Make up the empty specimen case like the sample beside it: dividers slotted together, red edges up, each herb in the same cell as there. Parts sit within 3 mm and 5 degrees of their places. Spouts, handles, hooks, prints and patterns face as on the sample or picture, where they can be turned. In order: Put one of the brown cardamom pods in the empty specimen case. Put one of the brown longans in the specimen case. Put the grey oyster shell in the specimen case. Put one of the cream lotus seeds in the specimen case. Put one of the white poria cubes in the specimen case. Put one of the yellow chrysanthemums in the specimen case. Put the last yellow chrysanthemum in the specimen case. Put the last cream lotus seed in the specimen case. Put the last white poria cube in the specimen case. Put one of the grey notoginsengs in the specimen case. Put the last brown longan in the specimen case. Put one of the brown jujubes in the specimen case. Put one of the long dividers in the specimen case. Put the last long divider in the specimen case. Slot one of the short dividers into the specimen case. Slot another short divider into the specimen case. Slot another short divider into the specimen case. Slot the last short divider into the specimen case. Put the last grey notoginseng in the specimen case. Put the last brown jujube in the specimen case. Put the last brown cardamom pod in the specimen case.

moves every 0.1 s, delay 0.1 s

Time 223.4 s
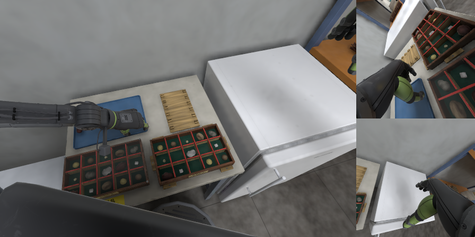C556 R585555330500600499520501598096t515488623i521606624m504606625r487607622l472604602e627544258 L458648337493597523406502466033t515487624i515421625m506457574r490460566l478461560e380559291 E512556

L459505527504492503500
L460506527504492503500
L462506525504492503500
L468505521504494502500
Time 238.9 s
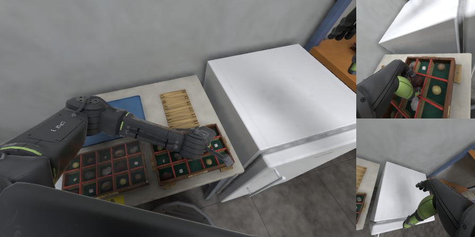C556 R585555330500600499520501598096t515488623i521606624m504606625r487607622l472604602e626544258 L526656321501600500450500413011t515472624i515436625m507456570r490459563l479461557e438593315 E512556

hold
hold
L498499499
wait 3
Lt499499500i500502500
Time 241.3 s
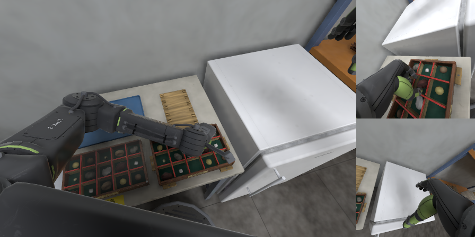C556 R585555330500600499520501598096t515488623i521606624m504606625r487607622l472604602e626544258 L526650321501600500450500413015t515474624i515432625m507456574r490459566l478461559e437591316 E512556

L461497512500484500500t500512500e475497497
L457497513500482500500e472497495
L455498513500481500500e471497493
L456498514500481500500t500501500
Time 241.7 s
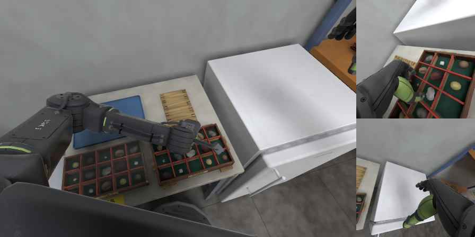C556 R585555330500600499520501598096t515488623i521606624m504606625r487607622l472604602e626544258 L511649326501600501471501404036t515488624i515418625m507456574r490460566l478461560e427590315 E512556

L457498514500481500500
L456499514500480500500
L456498514500481500500e476493492
L455499514500481501500
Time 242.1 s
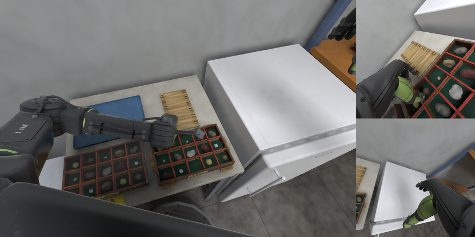C556 R585555330500600499520501598096t515488623i521606624m504606625r487607622l472604602e627544258 L493649333501600501499501400037t515489624i515418625m507456574r490460566l478461559e415589310 E512556

L456499514500481501500
L456499513500481500500
L456499514500481500500e479491490
L456500514500481500500e481490491
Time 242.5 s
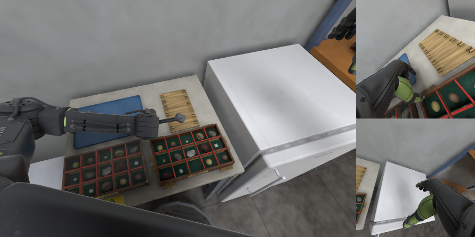C556 R585555330500600499520501598096t515488623i521606624m504606625r487607622l472604602e627544258 L474649339501600501528500404037t515489624i515418625m507456574r490460566l478461559e404586306 E512556

L456500514500481501500e483491491
L457500513500481501500e484492491
L456500514500481500500e486492491
L456500514500481500500e487492491
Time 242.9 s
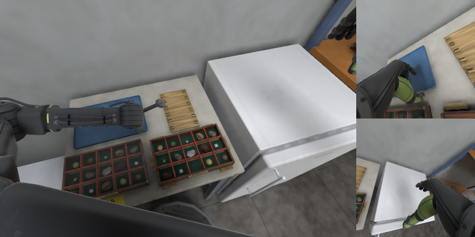C556 R585555330500600499520501598096t515488623i521606624m504606625r487607622l472604602e627544258 L455649346500600500554500416037t515489624i515418625m507456574r490460566l478461560e397582302 E512556

L456500514500481500500e489493492
L457501514500481500500e490494493
L457502513500481500500e492494495
L456501514501481501500
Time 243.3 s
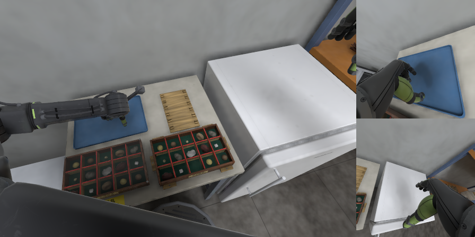C556 R585555330500600499520501598096t515488623i521606624m504606625r487607622l472604602e627544258 L436650352501600500576499434037t515489624i515418625m507456574r490460566l478461560e391579298 E512556

L457501514501482501500
L457502513500481500500
L457502513500481500500
L458502513500482500500
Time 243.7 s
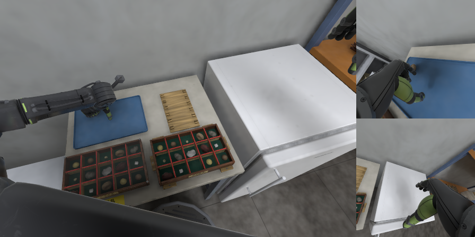C556 R585555330500600499520501598096t515488623i521606624m504606625r487607622l472604602e627544258 L417652359501600500591500459037t515489624i515418625m507456574r490460566l478461560e389577296 E512556

L463501512500484500500
L470501509500487501500
L483499505501492501500
L495499501
